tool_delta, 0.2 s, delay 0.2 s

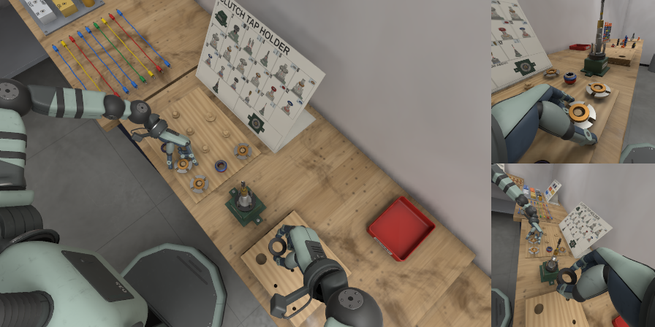R 49 578 61, -44 90 4, 9 0 100, 17, tips 14 19 105, 12 59 105, 5 38 53, -8 37 47. L -217 827 339, 11 70 -71, -99 0 -14, 47, tips 13 2 105, 13 -79 107, 6 -36 62, -8 -34 56. Base. Camera 847, -3 93 38, 100 3 0

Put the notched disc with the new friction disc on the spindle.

R500500500500500500484t502520494i504480494m500500500r500500500 L500500500500500500501t500501500i500496499m500500500r500499500 B500500500
